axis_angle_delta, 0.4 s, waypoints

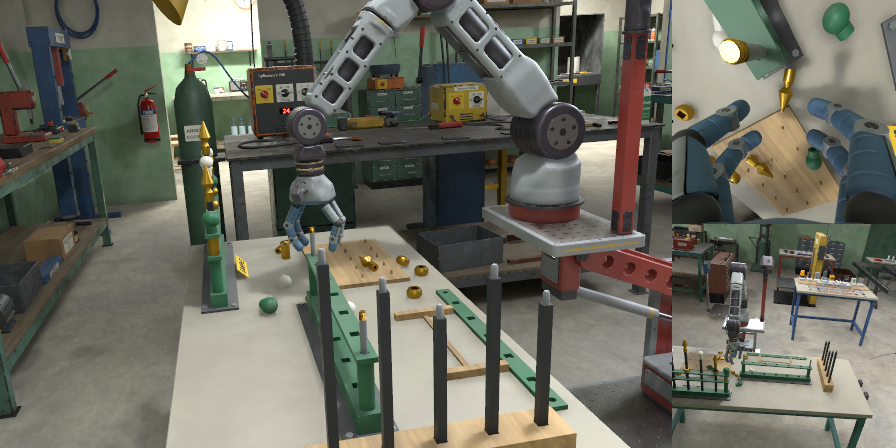R 833 31 125, -2 1 -100, 87 -49 -3, 57, tips 19 -41 147, 18 31 146, -18 32 147, -18 -33 147. Base. Camera 1012 1269 505, -17 -95 -26, -98 19 -5

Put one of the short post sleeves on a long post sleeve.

position: -0.7 -11.8 -0.6; rotation: -0.04 -0.01 -1.00 16.4; gripper: 3.9; thumb: 0.0 0.9 0.0; index: 0.0 -0.9 -0.1; middle: 0.0 -0.9 -0.1; ring: 0.0 1.0 -0.1
base: 0.0 0.0 0.0
